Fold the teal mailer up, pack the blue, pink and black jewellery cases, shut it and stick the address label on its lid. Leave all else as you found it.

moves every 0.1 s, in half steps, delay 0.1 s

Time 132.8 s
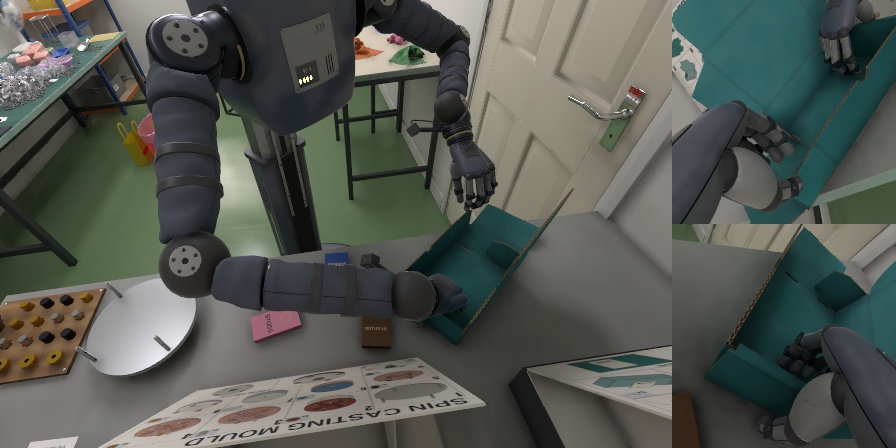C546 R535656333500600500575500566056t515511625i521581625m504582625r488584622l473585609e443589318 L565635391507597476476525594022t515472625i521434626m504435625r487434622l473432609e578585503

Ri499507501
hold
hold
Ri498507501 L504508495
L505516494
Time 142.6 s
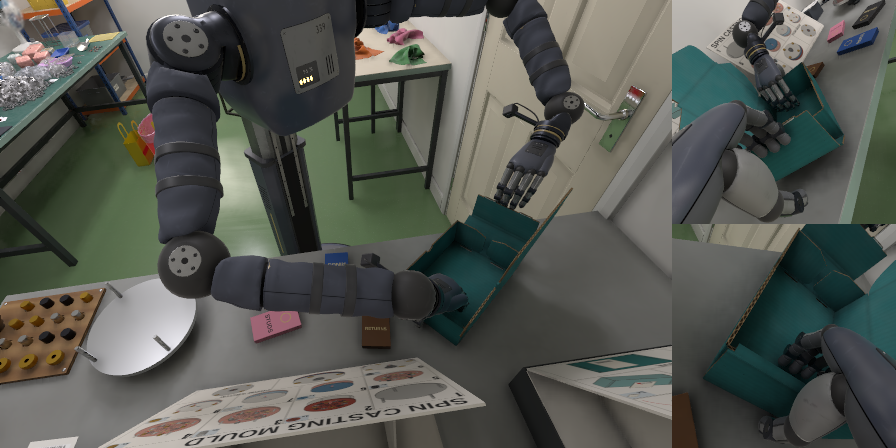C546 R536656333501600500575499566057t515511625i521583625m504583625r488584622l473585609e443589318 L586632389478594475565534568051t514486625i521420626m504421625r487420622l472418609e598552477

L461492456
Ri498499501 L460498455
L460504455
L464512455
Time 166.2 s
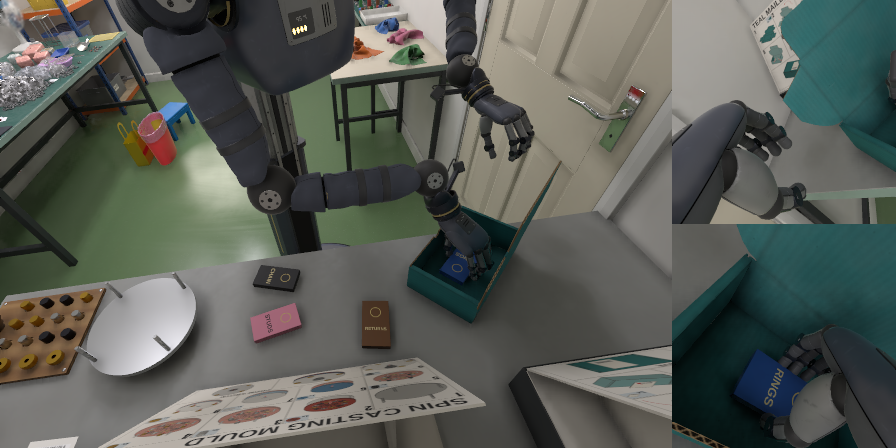C546 R560654363500600500576500435051t515514624i521580625m504580625r487580622l472590609e461600370 L588616409521591463455542579039t515480624i521426626m505426625r488426621l473423610e577547518

R500502500
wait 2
Rt500511499i500494500m500496500
Rt500504500i500498500m500499500r500499500
R500498500t500499500i500501500m500501500r500501500l500501500
Rt500498500i500502500m500502500r500503500l500502499
Rt500497500i500504500m500503500r500504500l500504499
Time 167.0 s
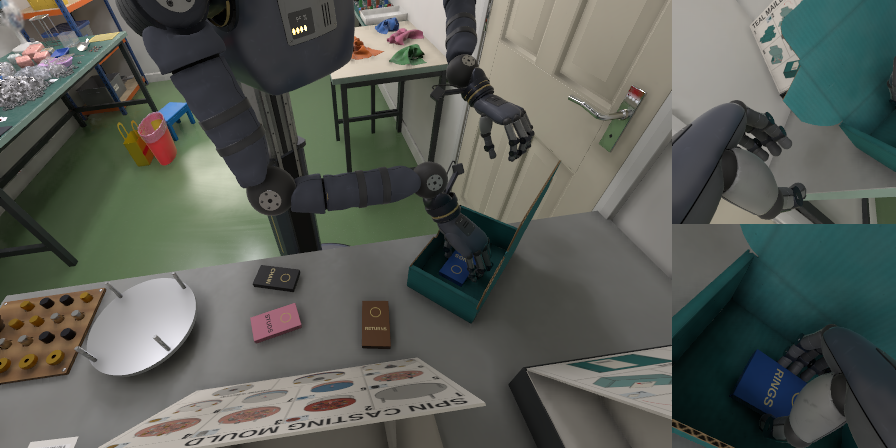C546 R560655363500600500576500435054t515512624i521581625m504581625r487581622l473590609e461599369 L588616409521591463455542579039t515480624i521426626m505426625r488426621l473423610e576547518

Rt500496500i500504500m500504500r500505500l500505498
Rt500495500i500505500m500505500r500506500
Rr500504500l500501500
Rl500498501
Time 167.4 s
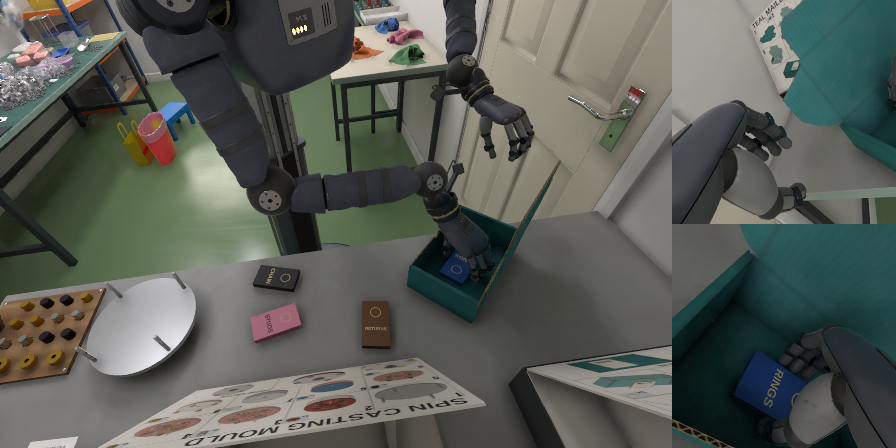C546 R560654363500600500576500435063t515508624i521586626m504586625r487587622l473595607e461599369 L588616409521591463455542579039t515480624i521426626m505426625r488426621l473423610e576547518

Rl500495502
hold
hold
R500496500
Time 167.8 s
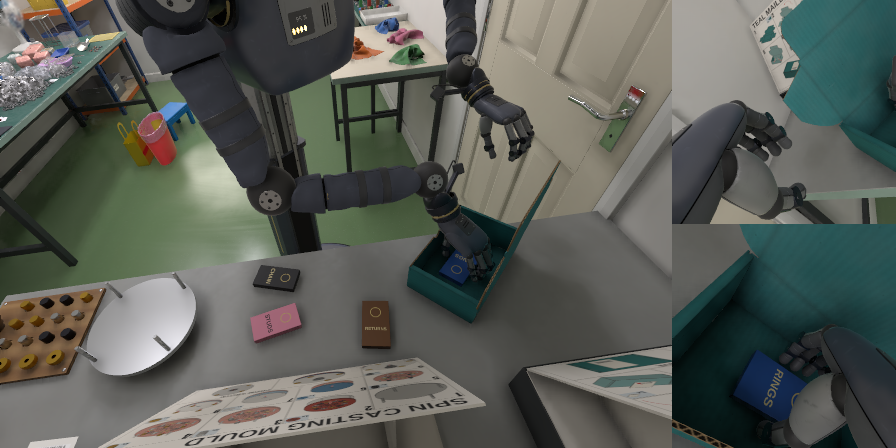C546 R560654363500600500576500435066t515506624i521587626m504587625r487588622l473590609e461599369 L588616409521591463455542579039t515480624i521426626m505426625r488426621l473423610e576547518

R498482499
R498462499
R499436502
R496412502
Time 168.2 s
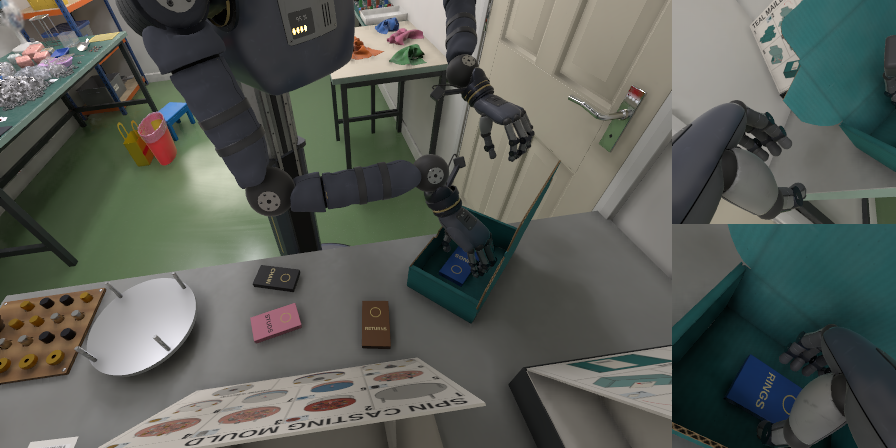C546 R560648363500600500576500435066t515506624i521587626m504587625r487588622l473590609e460599369 L588616409521591463455542579039t515480624i521426626m505426625r488426621l473423610e576547518

R489404501500502500500e501496486
R477410497500504500500e497496482
R446442487502508501500
R415478475502512501500
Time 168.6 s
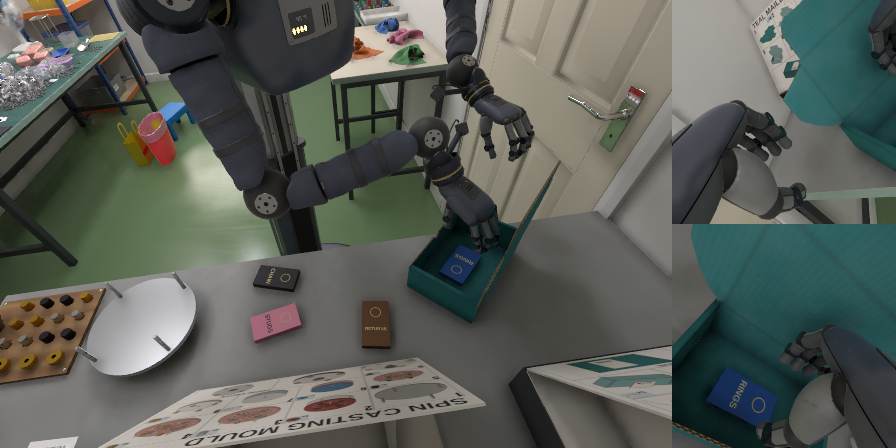C546 R556628362501600500574499433066t515506624i521587626m504587625r487588622l473590609e460599366 L588616409521591463455542579039t515480624i521426626m505426625r488426621l473423610e576547518

R400498471499514502500
R399500470499516502500
R399502470502516501500
R400502471502514501500e408498487
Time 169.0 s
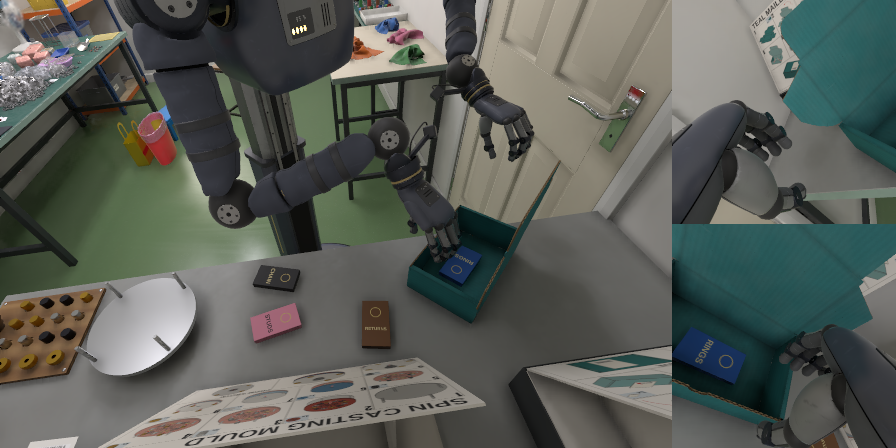C546 R534627356501600500566499425066t515506624i521587626m504587625r487588622l473590609e443602364 L588616409521591463455542579039t515480624i521426626m505426625r488426621l473423610e576547518

R401502469499514502500e408490487
R401502469499516502500e408486493
R400502471502516501500
R400500471502514501500
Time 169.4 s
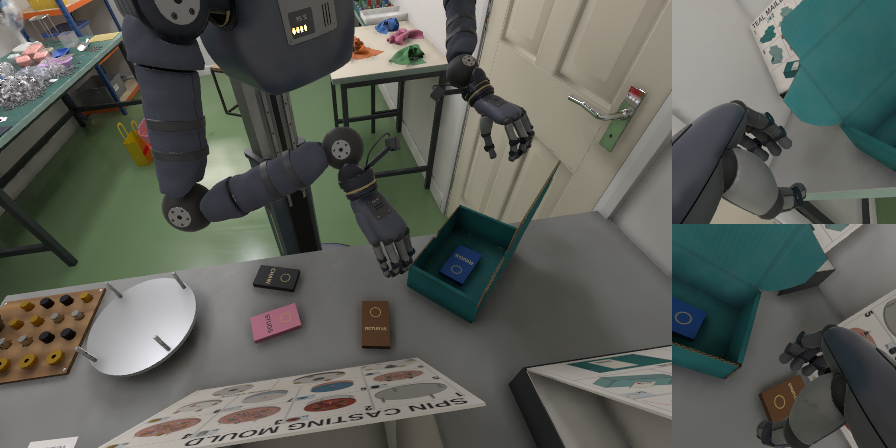C546 R512627349501600500557500418066t515506624i521587626m504587625r487588622l473590609e422600362 L588616409521591463455542579039t515480624i521426626m505426625r488426621l473423610e576547518

R400500471499514502500
R403500471499516502500
R403502471500516500500e405446490
R401502469500514500500
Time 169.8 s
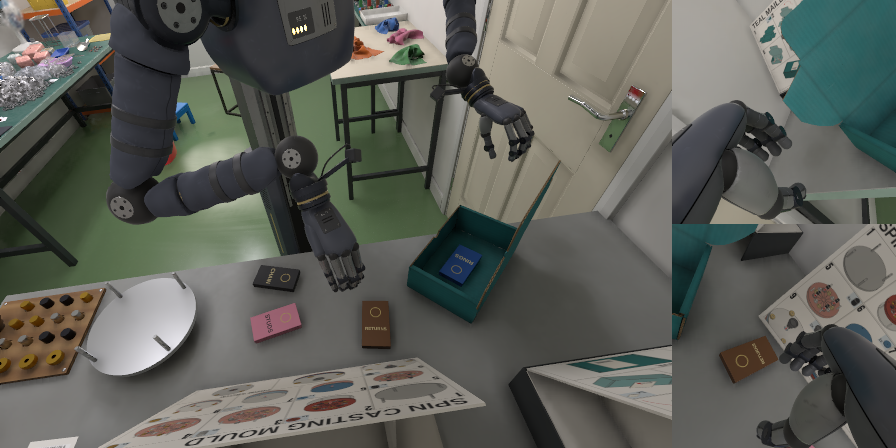C546 R490627343500600500548500412066t515506624i521587626m504587625r487588622l473590609e400592362 L588616409521591463455542579039t515480624i521426626m505426625r488426621l473423610e576547518

R401500469500514500500
R402502472499516502500
R406510473499514502500
R415524475500512500500e438418494
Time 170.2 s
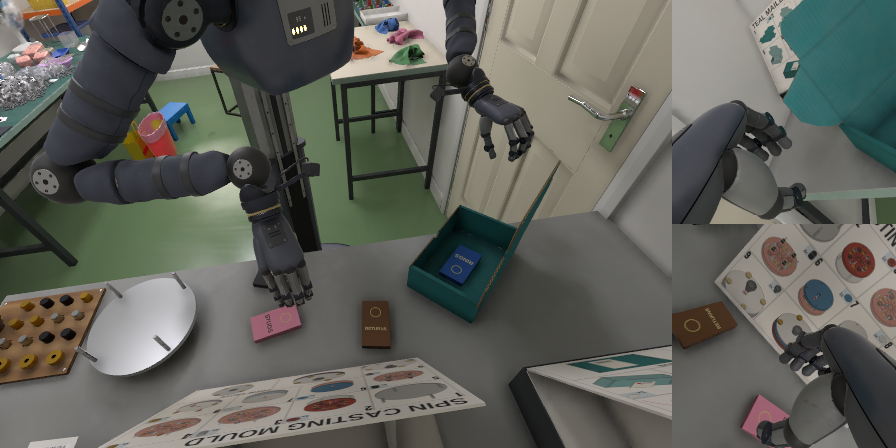C546 R468628336500600500537500407066t515506624i521587626m504587625r487588622l473590609e380576360 L588616409521591463455542579039t515480624i521426626m505426625r488426621l473423610e576547518

R437548480500510500500e463452504
R460570486499508502500e488494518
R481580495e506524528
R494578501
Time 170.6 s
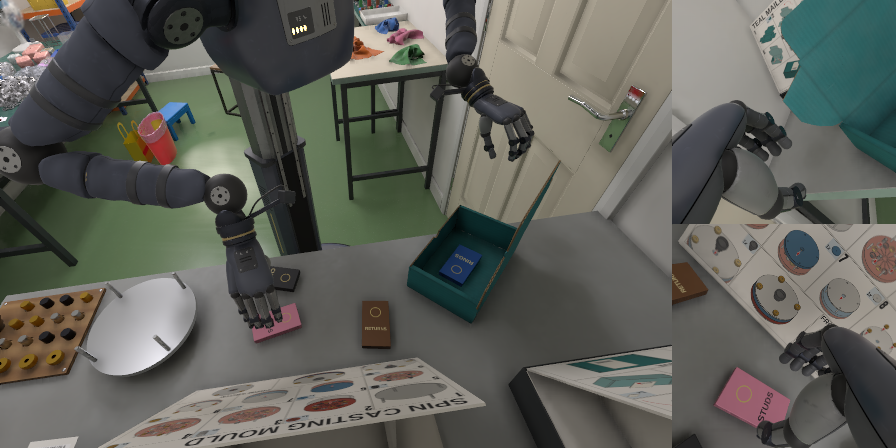C546 R456640332500600500531500405066t515506624i521587626m504587625r487588622l473590609e371565361 L588616409521591463455542579039t515480624i521426626m505426625r488426621l473423610e576547518

R500548500
hold
hold
R499500502
R500504500t500505500i500496500m500496500r500496500l500497500
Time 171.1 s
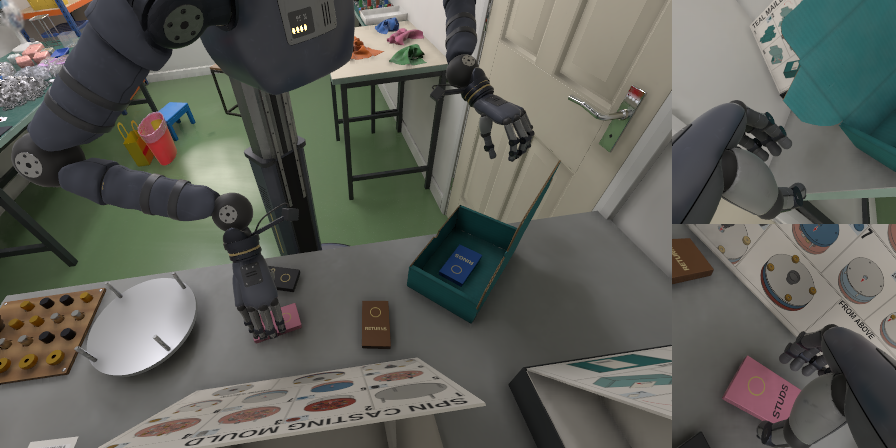C546 R456648332500600500531500405066t515506624i521587626m504587625r487588622l473590609e373570365 L588616409521591463455542579039t515480624i521426626m505426625r488426621l473423610e576547518

R500522500t500506500m500495500r500495500l500496500
R501538498i500495500m500495500l500496500
R501532498t500505500i500495500m500495500r500495500l500495500
R500518497t500504500i500495500m500495500r500495500l500495500
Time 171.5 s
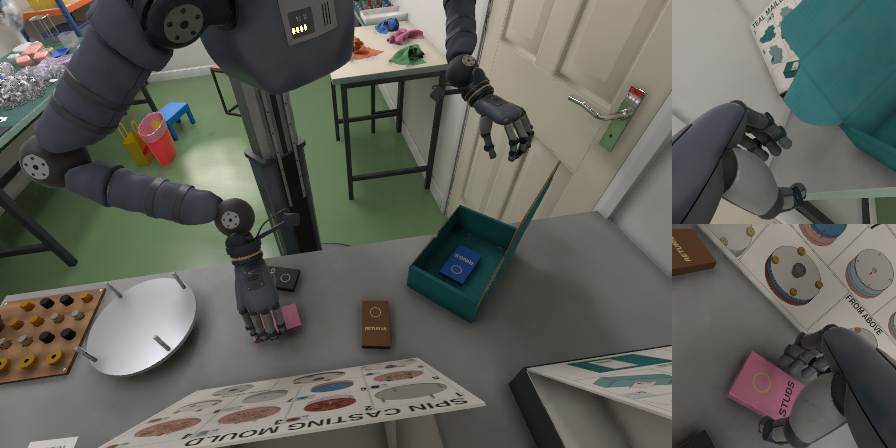C546 R456653332500600500531500405057t515511624i521583626m504583625r487584622l473586609e374573366 L588616409521591463455542579039t515480624i521426626m505426625r488426621l473423610e576547518

Rt500499500i500495500m500501500r500495500l500495500
Rt500503500i500499500m500499500r500495500l500496500
Rt500510499i500497499m500499499r500499500
Rt501516498i500495499m500496499r500499500
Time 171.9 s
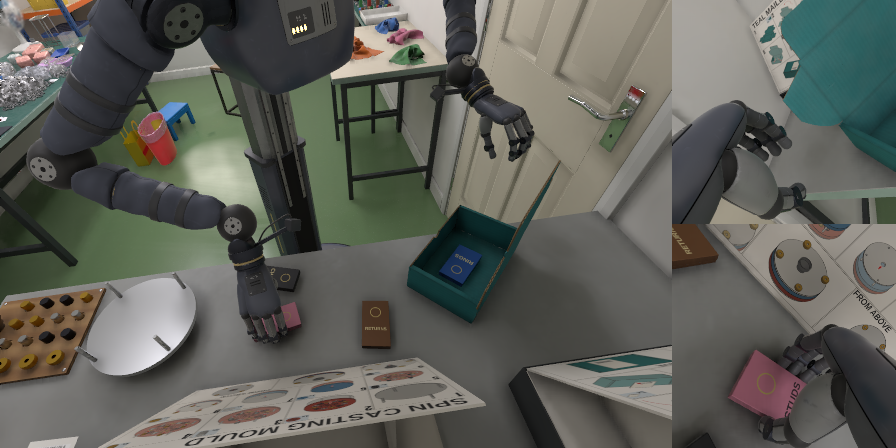C546 R456655332500600500531500405054t515511624i521580626m504581625r487579622l473579609e375574367 L588616409521591463455542579039t515480624i521426626m505426625r488426621l473423610e576547518

Rt501516498
Rt501515498i500492499m500495499l500498500
hold
hold
R500476500t500515499
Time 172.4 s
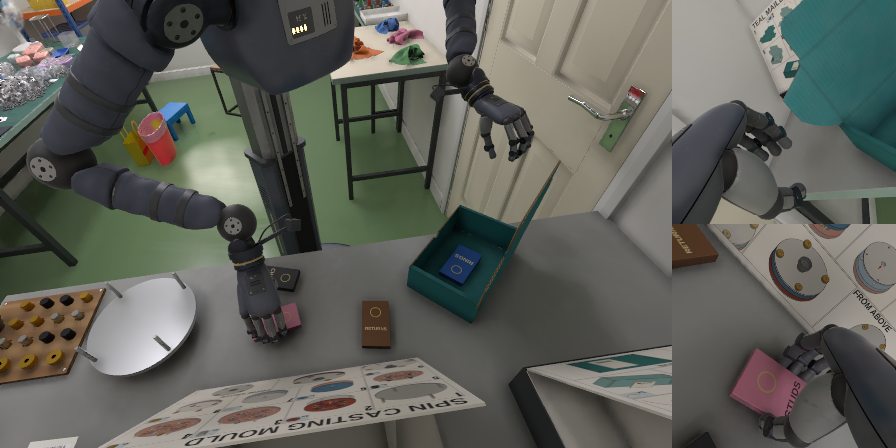C546 R456655332500600500531500405051t516514624i521580625m504580625r487580622l473577609e375574367 L588616409521591463455542579039t515480624i521426626m505426625r488426621l473423610e576547518

R500448500
R500422500e481462469
R506404502e483456461
R527406509502496501500
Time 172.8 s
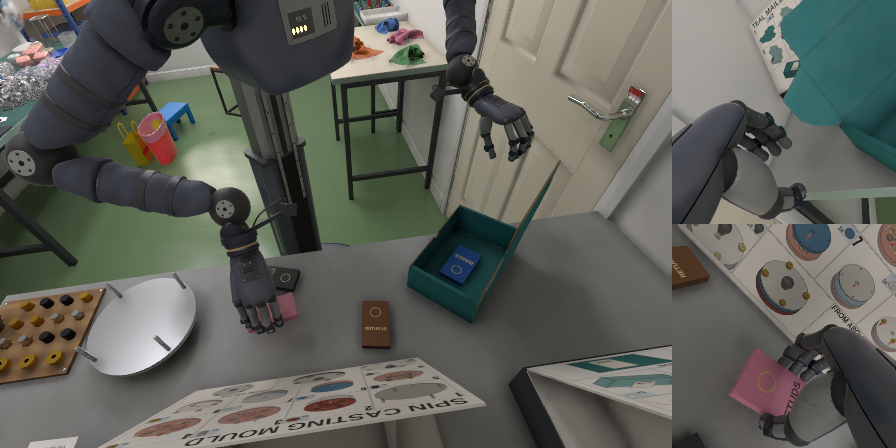C546 R456642332500600499531499405051t516514625i521580625m504580625r487580622l473577609e372569364 L588616409521591463455542579039t515480624i521426626m505426625r488426621l473423610e576547518

R549420516502492501500
R574450523500488500500
R593480529500486500500
R601494530500484500500
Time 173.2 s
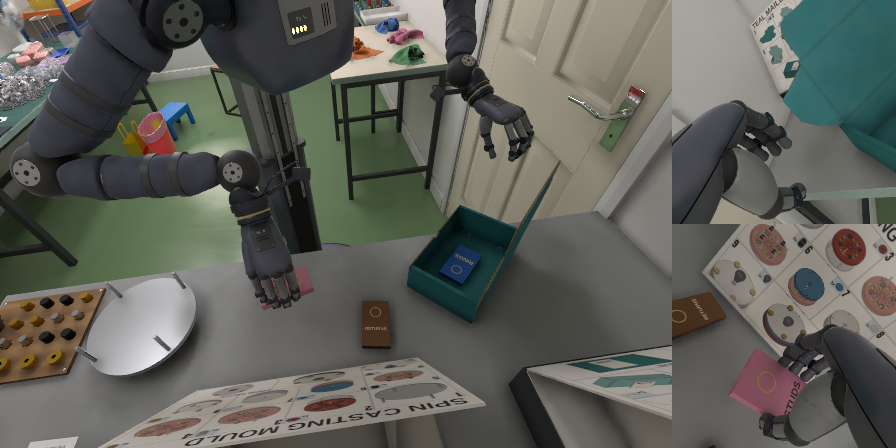C546 R469628336500600500537500407051t516514625i521580625m504580625r487580622l473577609e376571359 L588616409521591463455542579039t515480624i521426626m505426625r488426621l473423610e576547518

R603498532501484498500e593580503
R603500532501484498500e597570501
R601500530500484500500e599560505
R600498532500484500500t499515498i500492500r501497499e600550506
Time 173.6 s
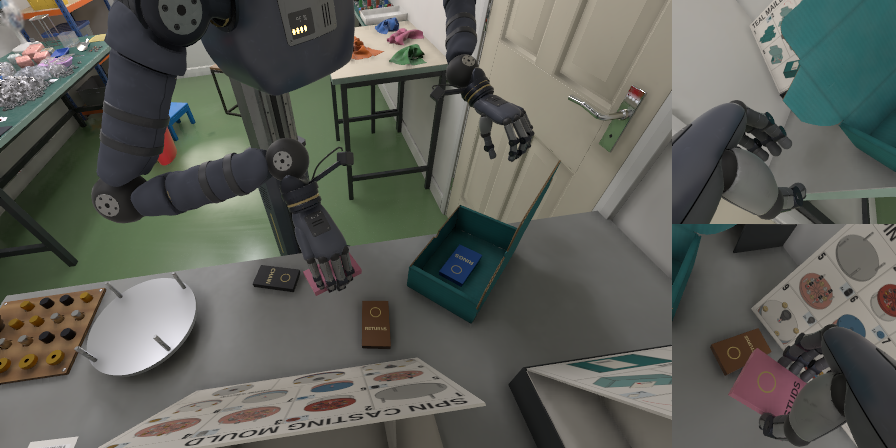C546 R491628343500600500549500413051t516514625i521580625m504580625r487580622l473577609e396590360 L588616409521591463455542579039t515480624i521426626m505426625r488426621l473423610e577547518

R602498533501484498500e599540505
R600500532501486498500e599532505
R600500532500486500500e597524507
R600498532498484499500e595516507
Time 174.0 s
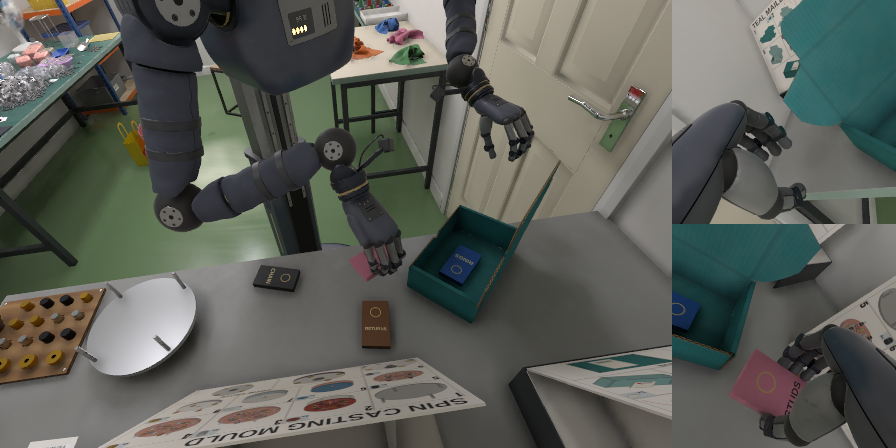C546 R514628350500600500558501419051t515514625i521580626m504580625r488580621l473577609e419599362 L588616409521591463455542579039t515480624i521426626m505426625r488426621l473423610e577547518

R600498532500484497500e592508507
R600500532501484498500e592504507
R600500532501484498500e592498510
R600500532500484500500e589492510
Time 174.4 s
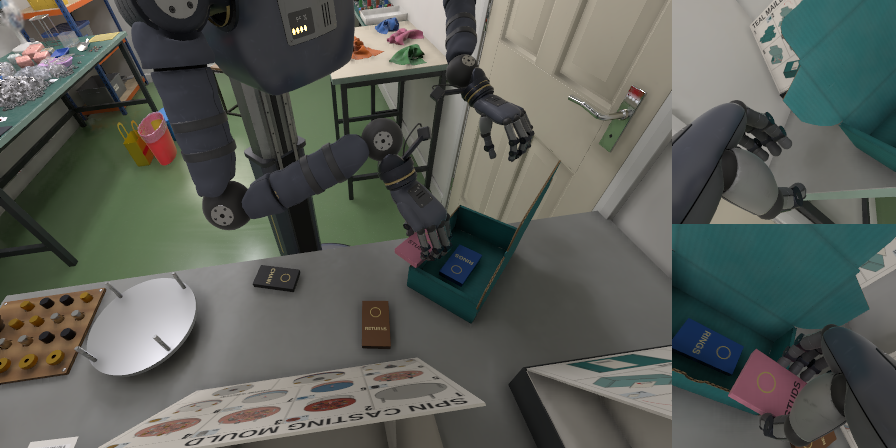C546 R537628358500600500568500427051t515514625i521580626m504580625r488580621l473577609e440602363 L588616409521591463455542579039t515480624i521426626m505426625r488426621l473423610e576547518

R597502529500486500500e585486509
R583520521501488498500
R564534510500492497500
R534526502500496497500m501495500r500498500
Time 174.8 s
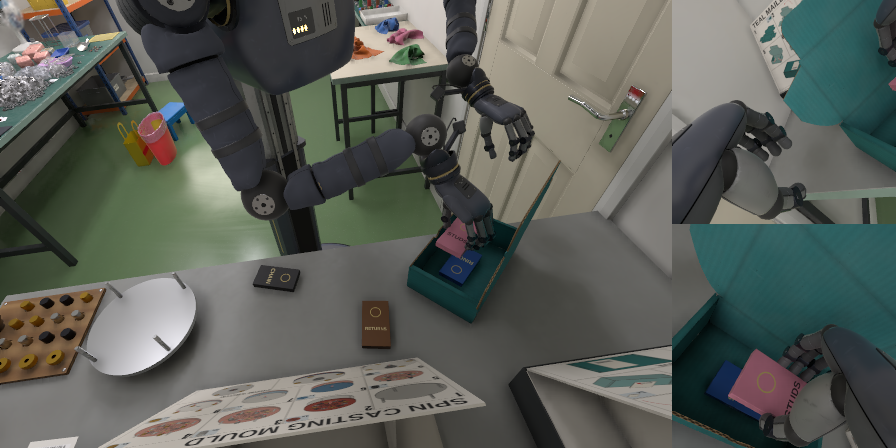C546 R557631363499600500575501434051t515514625i521580626m504580625r488580621l473577609e459599366 L588616409521591463455542579039t515480624i521426626m505426625r488426621l473423610e576547518

hold
hold
hold
hold
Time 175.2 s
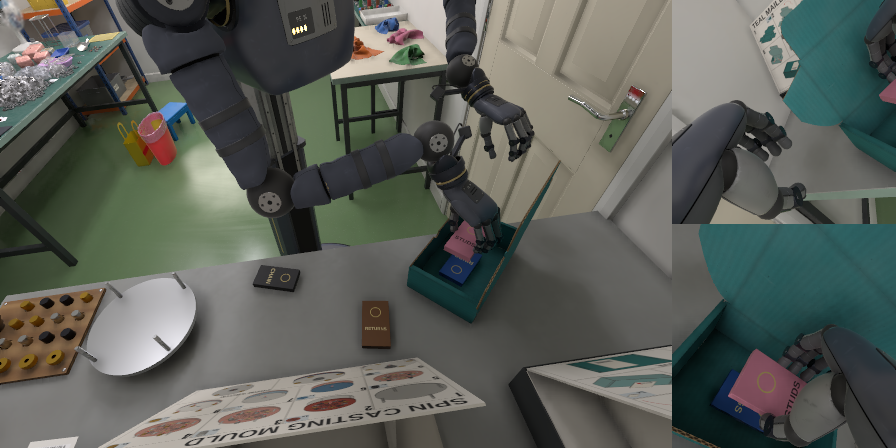C546 R559633363500600500576500435051t515514625i521580626m505580626r488580622l473577609e462598366 L588616409521591463455542579039t515480624i521426626m505426625r488426621l473423610e576547518

hold
R501522498
R503546497
R503558497
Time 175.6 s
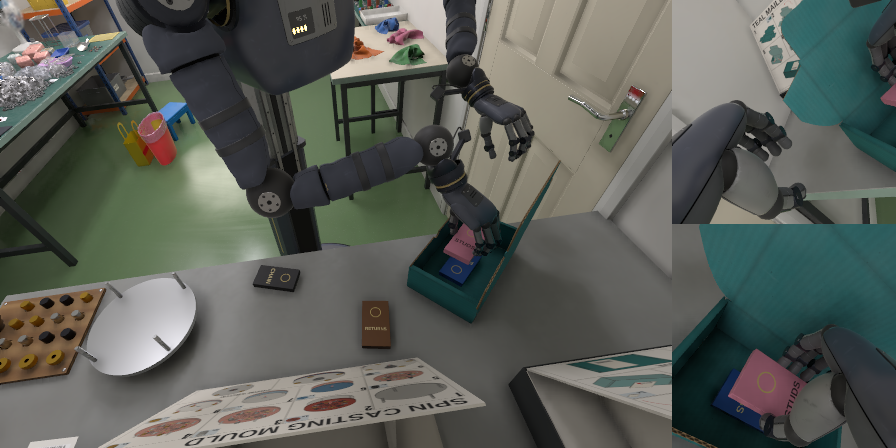C546 R560636363500600500576500435051t515514625i521580626m505580626r488580622l473577609e461598367 L588616409521591463455542579039t515480624i521426626m505426625r488426621l473423610e576547518

R501560498
R500550500
R499534502
R499522502
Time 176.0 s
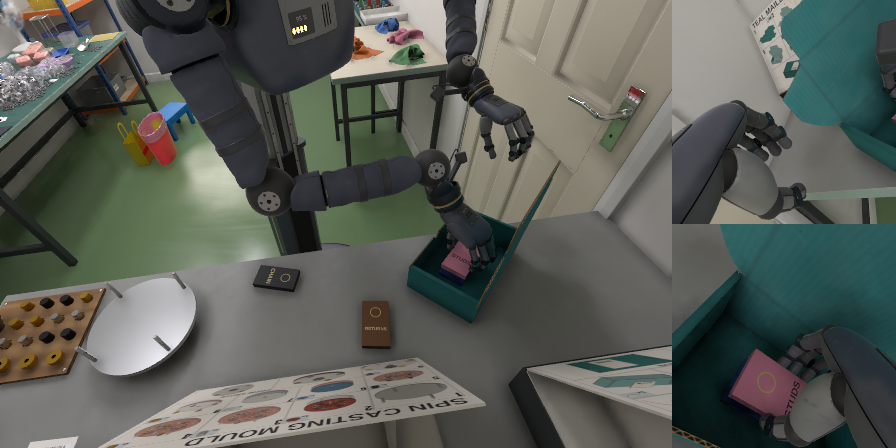C546 R560648363500600500576500435051t515514625i521580626m505580626r488580622l473577609e461599368 L588616409521591463455542579039t515480624i521426626m505426625r488426621l473423610e576547518

R500516500
hold
R500502500
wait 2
Rt501511498i499494499m500496499r500499500
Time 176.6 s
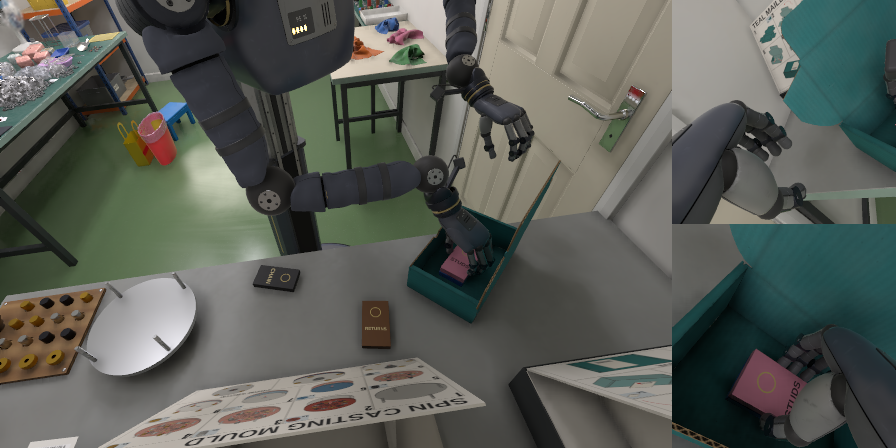C546 R560651363500600500576500435052t515513624i521580625m504580626r488580622l473577609e460599369 L588616409521591463455542579039t515480624i521426626m505426625r488426621l473423610e576547518

Rt500504500i500498500m500499500
R498500499t500499500i500501500m500501500r500501500l500501500
Rt500498500i500502500m500502500r500502500l500503500
Rt500497500i500504500m500504500r500504500l500504500
Rt500496500i500504500m500505500r500505500l500505500
Rt500494500i500506500m500505500r500506500l500510500
Ri500504500
hold
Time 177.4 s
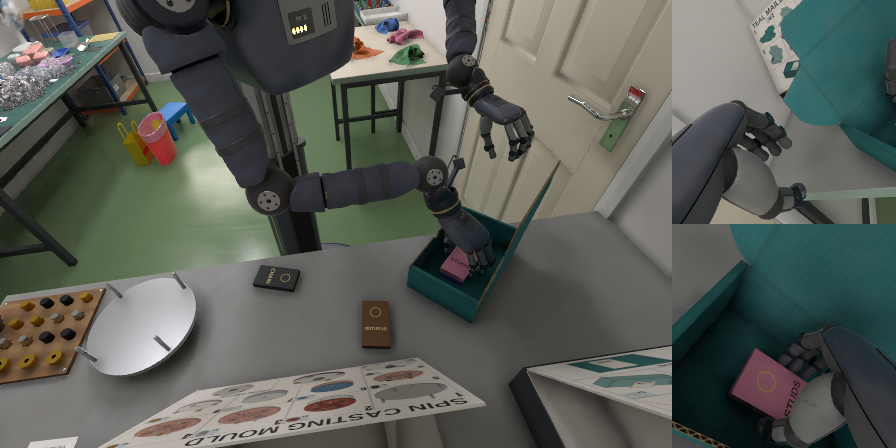C546 R560651363500600500576500435062t515508625i521585626m504586626r488586622l473584610e460599369 L588616409521591463455542579039t515480624i521426626m505426625r488426621l473423610e576547518

Rt500499500l500501500
hold
R500498500
R500494500
R500482500
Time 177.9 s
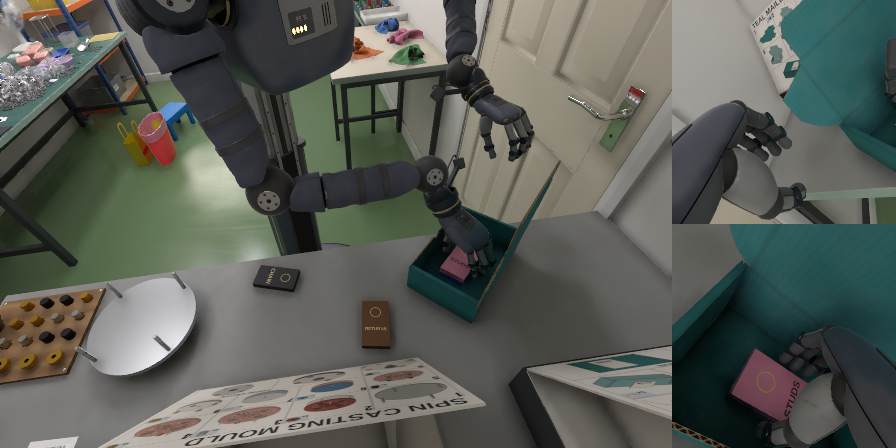C546 R560651363500600500576500435067t515505624i521588626m504587626r488588622l473590609e460599369 L588616409521591463455542579039t515480624i521426626m505426625r488426621l473423610e576547518

R500462500e502496488
R499432502e504494485
R492410504e504496488
R469414500500508500500e489502494
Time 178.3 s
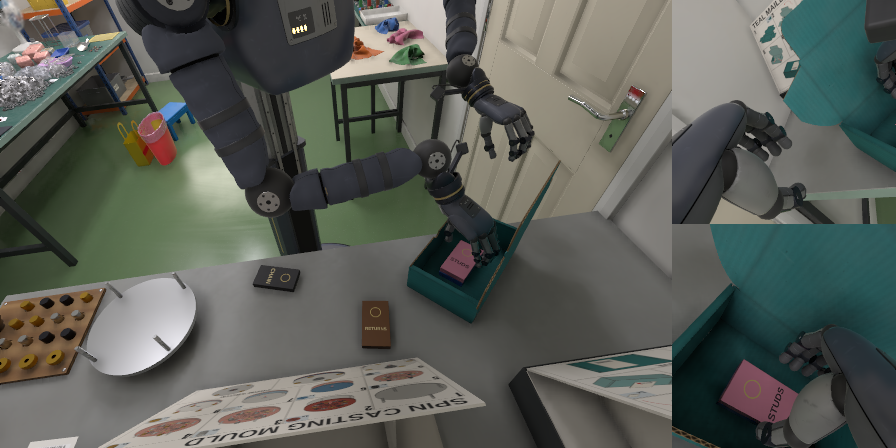C546 R560639363501600500576500435067t515505624i521588626m504587626r488588622l473590609e461599367 L588616409521591463455542579039t515480624i521426626m505426625r488426621l473423610e576547518

R443434500499516502500e472510500
R416466499500524503500
R397490497502528501500
R391500495502532501500
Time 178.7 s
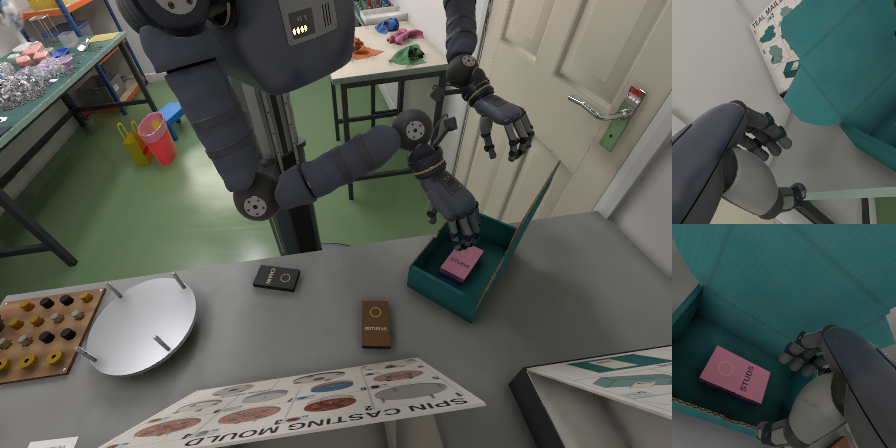C546 R546627363500600500566500425067t515505624i521588626m504587626r488588622l473590609e454601367 L588616409521591463455542579039t515480624i521426626m505426625r488426621l473423610e576547518

R390502496499532502500
R390504496499532502500e417506517
R390504496500532503500e415502516
R390502496500532503500e417498520
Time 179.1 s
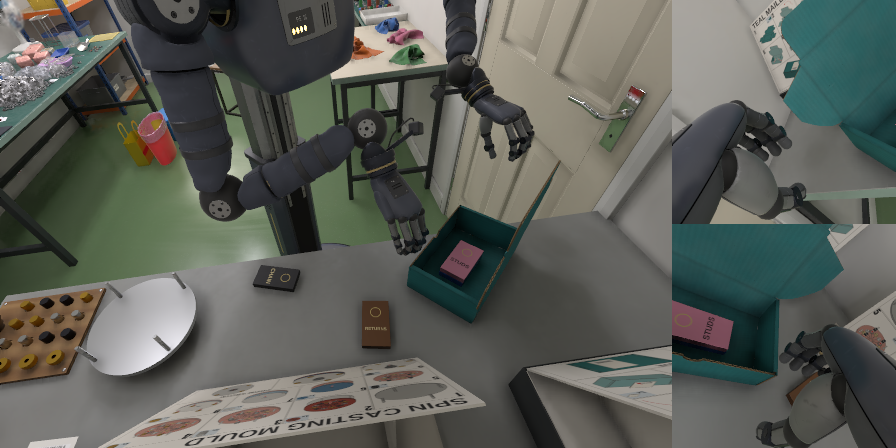C546 R522627362501600500546500411067t515505624i521588626m504587626r488588622l473590609e435604372 L588616409521591463455542579039t515480624i521426626m505426625r488426621l473423610e577547518

R390502496499532502500e414492523
R390502496500532500500e413486522
R390502496502532501500e411480521
R390502496500532503500e412474526
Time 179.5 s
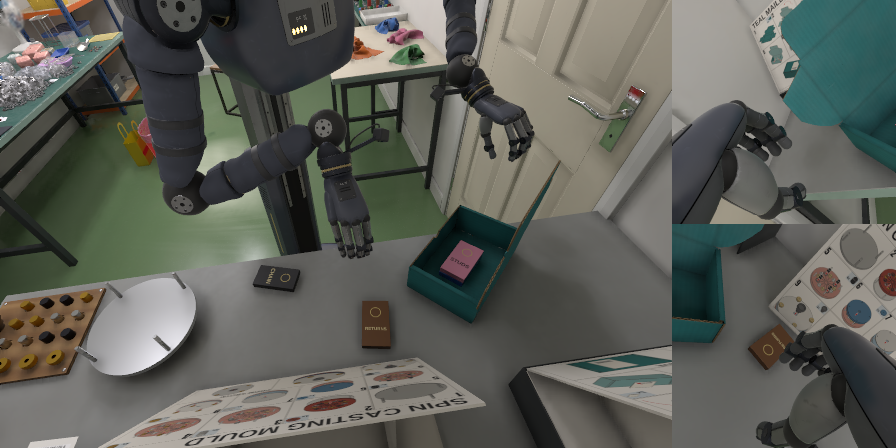C546 R498627361501600500524500403067t515505624i521588626m504587626r488588622l473590609e416602376 L588616409521591463455542579039t515480624i521426626m505426625r488426621l473423610e577547518

R392502497499532502500e410468551
R392502497499532502500e409460552
R392504497499532502500
R396510496499530502500
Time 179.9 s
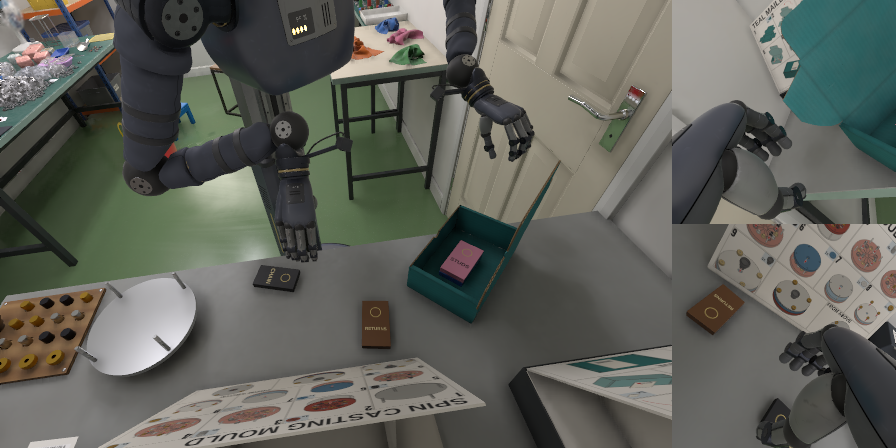C546 R473627360501600500499500400067t515505624i521588626m504587626r488588622l473590609e396595385 L588616409521591463455542579039t515480624i521426626m505426625r488426621l473423610e577547518

R403522496499528502500
R426546497500522500500
R453570498502514501500e469472503
R477582500e494494501
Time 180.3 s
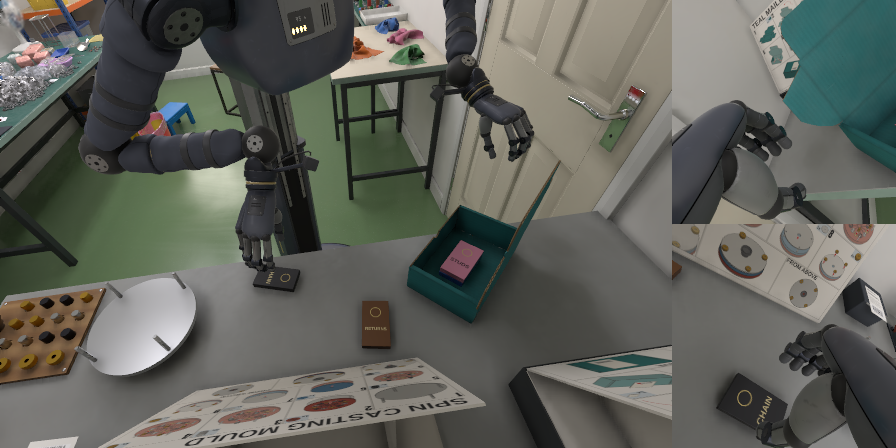C546 R455635360501600500481500402067t515505624i521588626m504587626r488588622l473590609e379582389 L588616409521591463455542579039t515480624i521426626m505426625r488426621l473423610e576547518

R493580499499502502500e507508503
R500550500
hold
hold
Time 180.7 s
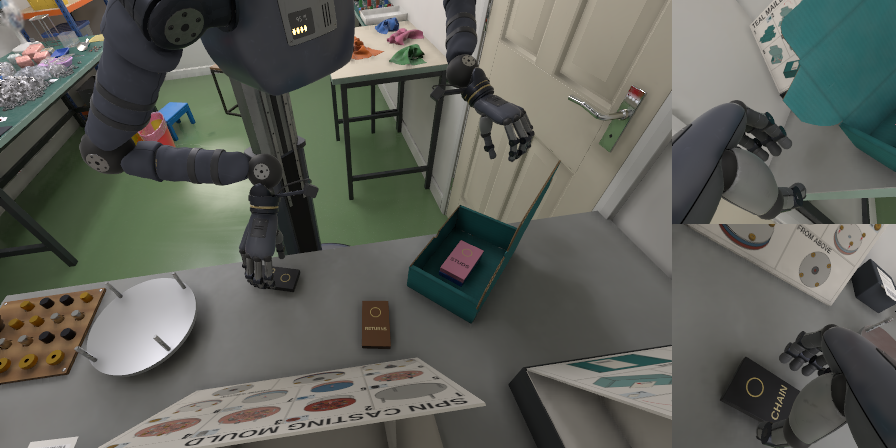C546 R453649359500600500479500402067t515505624i521588626m504587626r488588622l473590609e379582389 L588616409521591463455542579039t515480624i521426626m505426625r488426621l473423610e577547518

hold
R500500500
hold
R500512500t500505500i500496500m500495500r500495500l500496500
R500534503500502500500l500496500
R500538503i500496500m500495500r500495500l500497500
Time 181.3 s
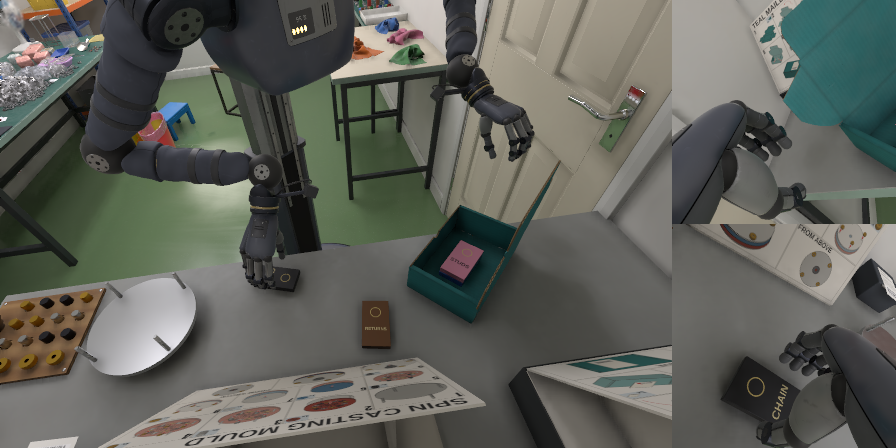C546 R453649360500600500479500402066t515506625i521587626m504587626r488587622l473589609e379583390 L588616409521591463455542579039t515480624i521426626m505426625r488426621l473423610e577547518

R502524501t500504500i500496500m500495500r500495500l499501499
R500512500t500504500i500496500m500499500r500495500l499503498
Rt500504500i500495500r500495500l499506498
Rt500499500i500495500r499500500l499508498
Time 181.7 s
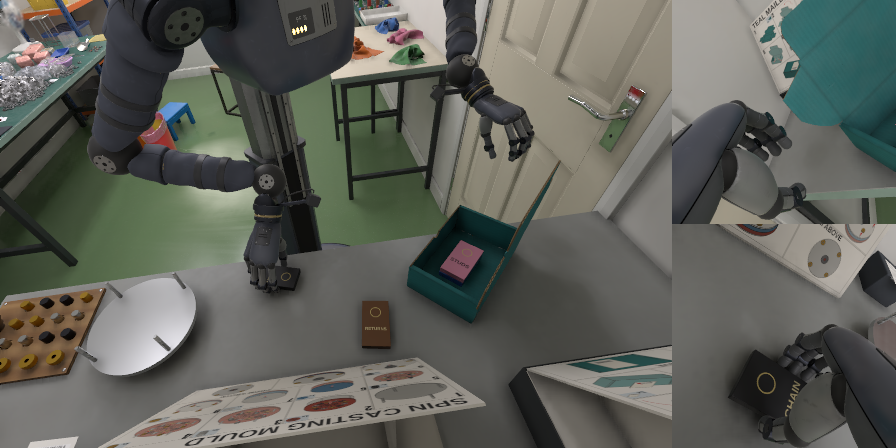C546 R453655360500600500478500402055t515511625i521582626m504581626r488580622l474582611e381584391 L588616409521591463455542579039t515480624i521426626m505426625r488426621l473423610e577547518

Ri500495500r500501500
Rt500505500i500498500m500498500r500499500
Rt501513499i500497499m500496499
Rt501518498i499495499m500495499
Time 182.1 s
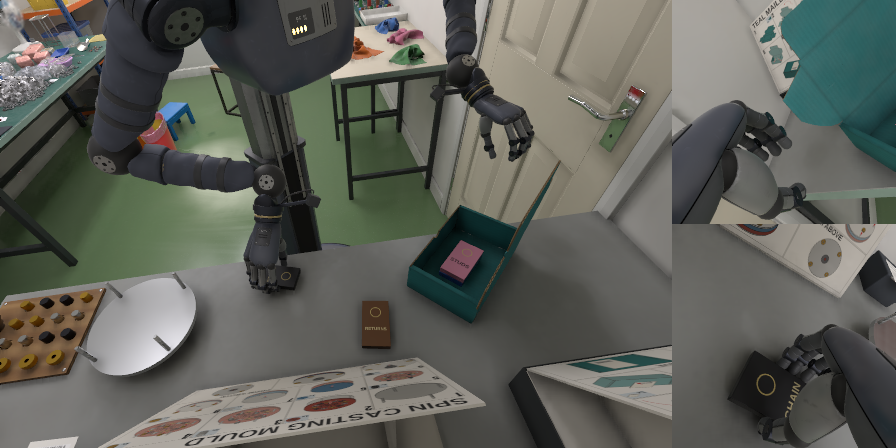C546 R453655360500600500478500402055t515510625i521578626m504582626r488580622l473590609e381584391 L588616409521591463455542579039t515480624i521426626m505426625r488426621l473423610e577547518

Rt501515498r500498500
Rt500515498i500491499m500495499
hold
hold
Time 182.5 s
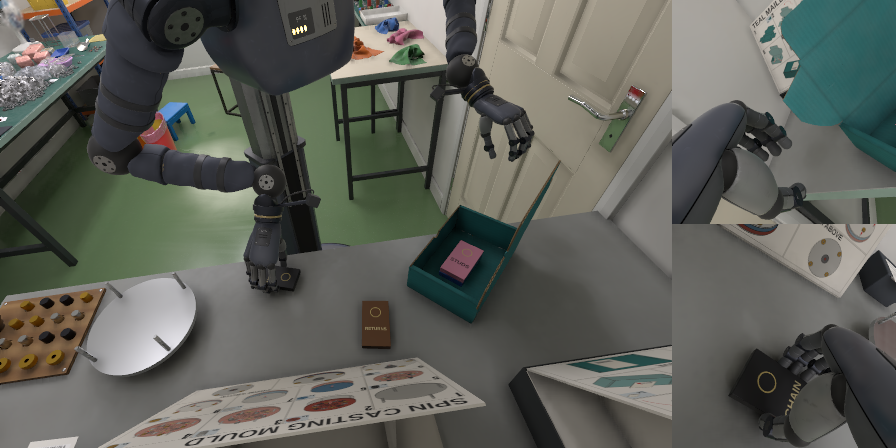C546 R453656360500600500478500402051t516513624i521580625m504580625r487580622l473590609e381584391 L588616409521591463455542579039t515480624i521426626m505426625r488426621l473423610e577547518

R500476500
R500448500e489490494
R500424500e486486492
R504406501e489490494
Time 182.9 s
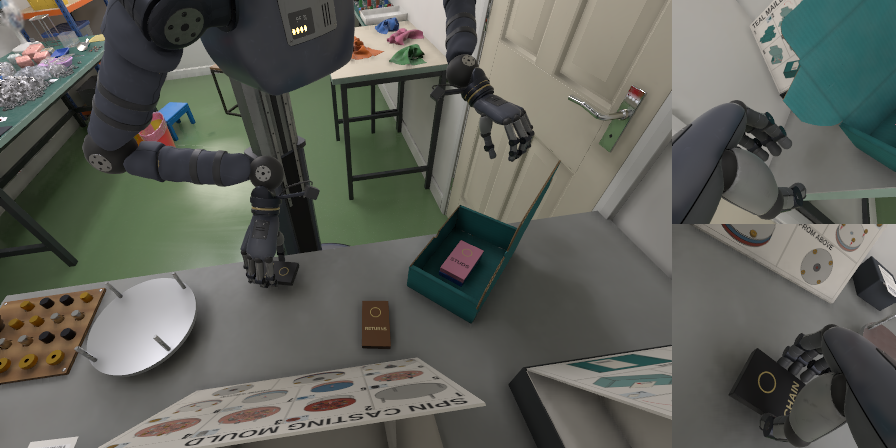C546 R453648360500600500478500402051t515514624i521580625m504580625r488579622l473590609e380583390 L588616409521591463455542579039t515480624i521426626m505426625r488426621l473423610e577547518

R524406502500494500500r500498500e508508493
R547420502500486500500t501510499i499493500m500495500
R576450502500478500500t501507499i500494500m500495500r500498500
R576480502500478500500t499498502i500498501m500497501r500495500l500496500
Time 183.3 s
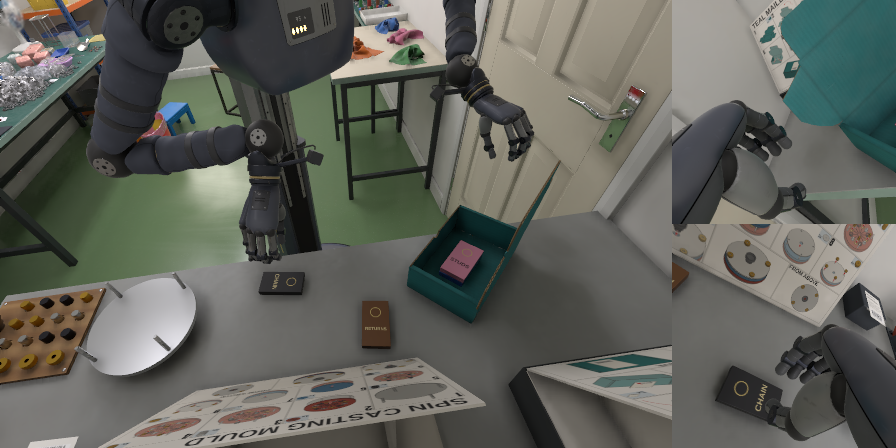C546 R460629360500600500485500401027t516529623i521569625m504574625r488577622l473590609e382585389 L588616409521591463455542579039t515480624i521426626m505426625r488426621l473423610e576547518

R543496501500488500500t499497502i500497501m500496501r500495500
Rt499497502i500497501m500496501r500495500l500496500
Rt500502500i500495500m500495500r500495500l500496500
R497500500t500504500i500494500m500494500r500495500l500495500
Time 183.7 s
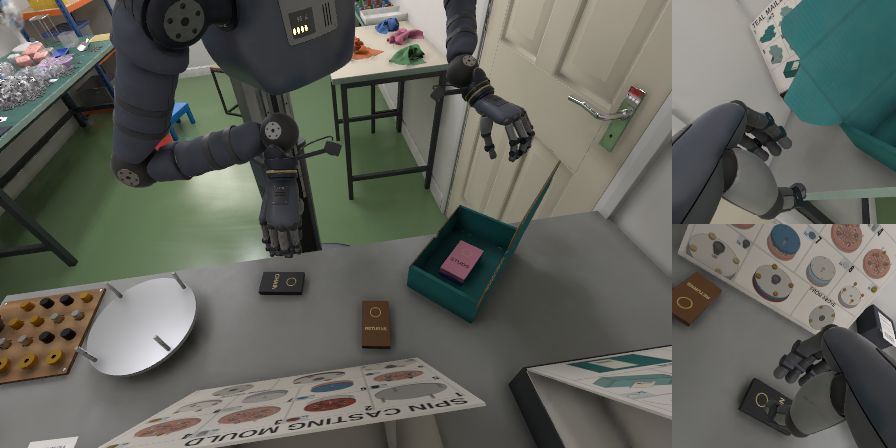C546 R469628360500600500493500400024t515527624i521565626m504569626r488571622l473585609e390591388 L588616409521591463455542579039t515480624i521426626m505426625r488426621l473423610e576547518

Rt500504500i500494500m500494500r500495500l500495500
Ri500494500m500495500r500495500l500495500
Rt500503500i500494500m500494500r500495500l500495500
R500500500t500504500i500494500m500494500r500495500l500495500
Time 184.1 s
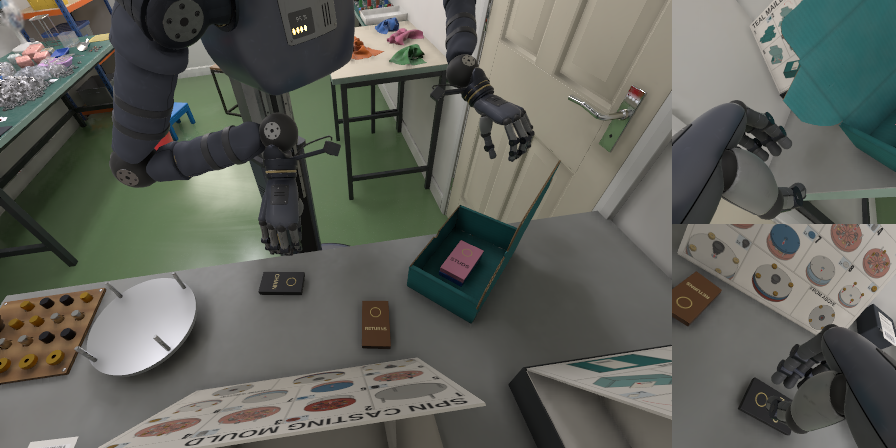C546 R469628360500600500493500400014t515532624i521558626m504562626r488565622l473579609e390591388 L588616409521591463455542579039t515480624i521426626m505426625r488426621l473423610e576547518

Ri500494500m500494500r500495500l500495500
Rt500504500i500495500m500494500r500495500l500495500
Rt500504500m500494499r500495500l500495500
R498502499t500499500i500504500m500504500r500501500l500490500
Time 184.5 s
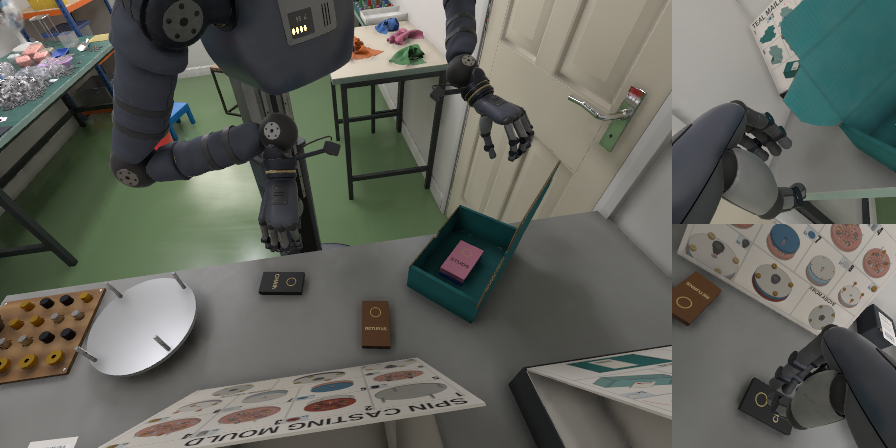C546 R469628360500600500493500400003t515536624i521552626m504555626r488559622l473573609e390591388 L588616409521591463455542579039t515480624i521426626m505426625r488426621l473423610e576547518

R484512495t500489500i500516500m500512499r500509500l500499500
R468524489500498500500t500480500i500524500m500524500r500518500l500509500
R460528486t500474500i500526500m500525500r500522500l499520500
R462530487t500478500i500523500m500517501r500517500l500516500
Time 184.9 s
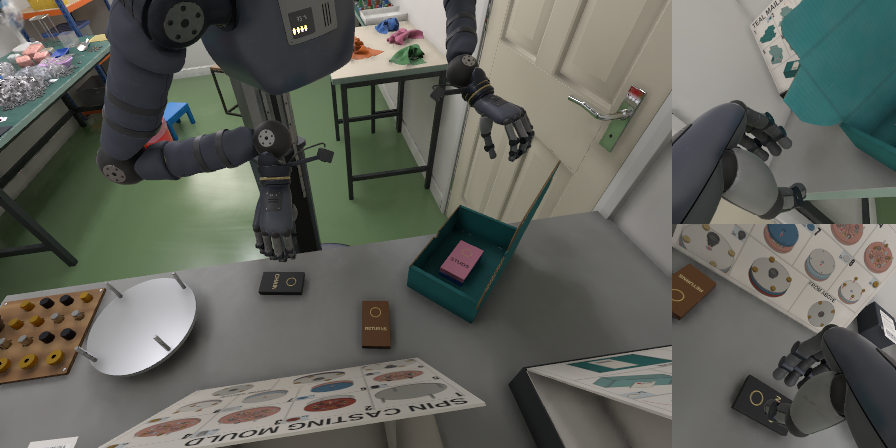C546 R464631359500600500494500400031t515524625i521569626m504570625r488570622l472574610e385588387 L588616409521591463455542579039t515480624i521426626m505426625r488426621l473423610e576547518

R469534488i500514499m500513500r500513500l501509500
R475538490500498500500r500508500
R482540493l501502500e486486486
R490542497i500501500l500503499e496496492
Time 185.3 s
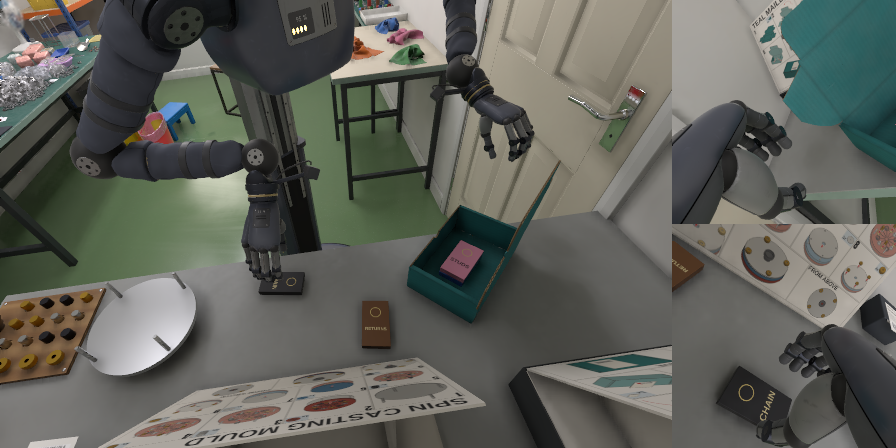C546 R457639357500600500495500400066t515506625i521587625m504586625r488587622l473587610e378581384 L588616409521591463455542579039t515480624i521426626m505426625r488426621l473423610e576547518

R496542499
R498540499
R500526500
hold
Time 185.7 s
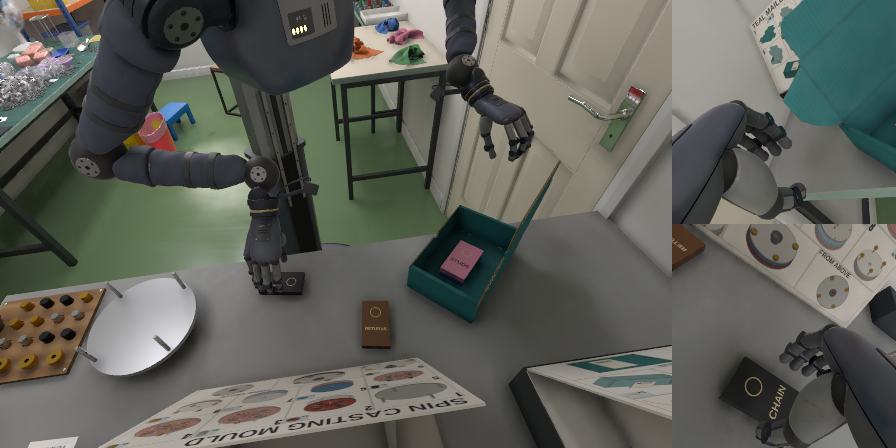C546 R456648356500600500495500400067t515506625i521587625m504587625r488588622l473587610e378581383 L588616409521591463455542579039t515480624i521426626m505426625r488426621l473423610e577547518

hold
hold
R500500500
R500510500500502500500t500504500i500495500m500495500r500495500l499499499
R500530500500506500500l499499499
